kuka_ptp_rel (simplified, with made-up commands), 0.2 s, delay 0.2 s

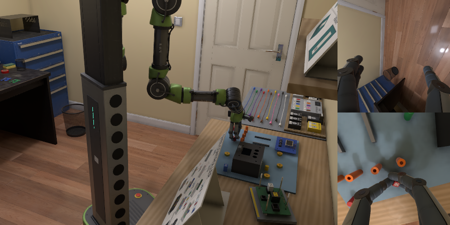R joints 39 -10 100 32 -68 113, 389 -415 883, -1 -9 -100, -94 -33 4, 0, tips 0 -8 143, 12 -3 141, -12 14 148. L joints 81 -1 88 0 -83 -46, 217 648 876, 54 41 -74, -62 -40 -67, 126, tips 0 75 145, 12 -74 147, -12 -74 147. Torso joints 781. Base. Camera -723 -1295 1620, 56 72 -41, 80 -60 3

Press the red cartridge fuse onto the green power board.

R: PTP_REL {A1 -0.13, A2 -0.17, A3 2.93, A4 -0.60, A5 -2.27, A6 1.69}
